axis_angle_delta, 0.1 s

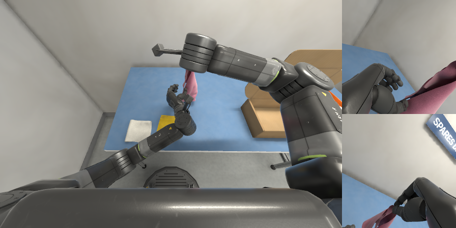R 521 -81 1100, 42 -9 -90, 88 -18 43, 0, tips 15 41 125, 16 54 126, 6 45 63, -10 43 56, -22 42 51. L 512 -50 961, 88 -43 -19, -44 -90 0, 30, tips 15 -24 124, 21 -69 125, 4 -69 125, -13 -69 122, -28 -72 109. Base. Head 0 54. Camera 83 -1 1374, 55 0 -83, 0 -100 0

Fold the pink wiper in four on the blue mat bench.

right position: 0.0 0.0 0.0; thumb: 0.7 4.4 -2.7; index: 1.0 -4.4 -2.9; middle: 0.0 0.0 0.0; ring: 0.0 0.0 0.0; little: 0.0 0.0 0.0
left position: 0.3 -0.1 0.0; rotation: 0.72 0.37 -0.59 0.1; thumb: 0.0 0.0 0.0; little: 0.0 0.0 0.0
base: 0.0 0.0 0.0
head: 0.0 -0.1
